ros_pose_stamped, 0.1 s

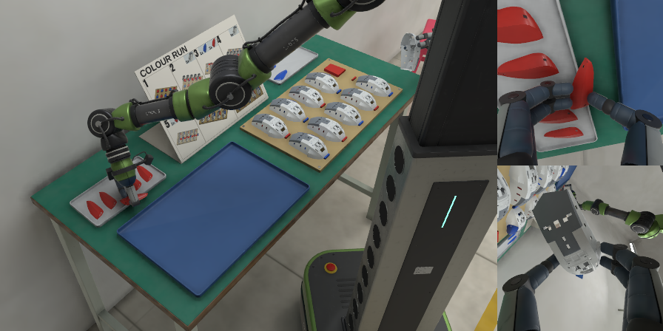R 514 -113 179, -37 92 15, -62 -36 70, 54, tips 0 -36 145, 12 36 146, -12 36 146. L 41 776 5, -4 -1 -100, -90 -44 4, 18, tips 0 18 129, 12 -17 130, -12 -17 130. Base. Camera -892 500 1050, 71 -4 -70, -5 -100 0
right_pose: {position: {x: 0.5141, y: -0.1132, z: 0.1787}, orientation: {x: -0.361, y: 0.544, z: 0.742, w: 0.154}}
right_gripper: {position: 0.0544}
right_thumb: {thumb_x: 0.0000, thumb_y: -0.0356, thumb_z: 0.1447}
right_index: {index_x: 0.0115, index_y: 0.0362, index_z: 0.1463}
right_middle: {middle_x: -0.0115, middle_y: 0.0355, middle_z: 0.1463}
left_pose: {position: {x: 0.0405, y: 0.7755, z: 0.0046}, orientation: {x: 0.849, y: -0.528, z: -0.013, w: 0.014}}
left_gripper: {position: 0.0183}
left_thumb: {thumb_x: 0.0000, thumb_y: 0.0181, thumb_z: 0.1290}
left_index: {index_x: 0.0115, index_y: -0.0175, index_z: 0.1302}
left_middle: {middle_x: -0.0115, middle_y: -0.0172, middle_z: 0.1303}
base: {forward: 0.0000, left: 0.0000, turn_left: 0.000}

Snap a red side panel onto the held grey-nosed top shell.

right_pose: {position: {x: 0.5141, y: -0.1130, z: 0.1786}, orientation: {x: -0.361, y: 0.543, z: 0.742, w: 0.155}}
right_gripper: {position: 0.0391}
right_thumb: {thumb_x: 0.0000, thumb_y: -0.0153, thumb_z: 0.1406}
right_index: {index_x: 0.0115, index_y: 0.0179, index_z: 0.1424}
right_middle: {middle_x: -0.0115, middle_y: 0.0195, middle_z: 0.1433}
left_pose: {position: {x: 0.0403, y: 0.7752, z: 0.0028}, orientation: {x: 0.849, y: -0.528, z: -0.010, w: 0.013}}
left_gripper: {position: 0.0162}
left_thumb: {thumb_x: 0.0000, thumb_y: 0.0163, thumb_z: 0.1294}
left_index: {index_x: 0.0115, index_y: -0.0162, index_z: 0.1299}
left_middle: {middle_x: -0.0115, middle_y: -0.0166, middle_z: 0.1301}
base: {forward: 0.0000, left: -0.0002, turn_left: 0.000}
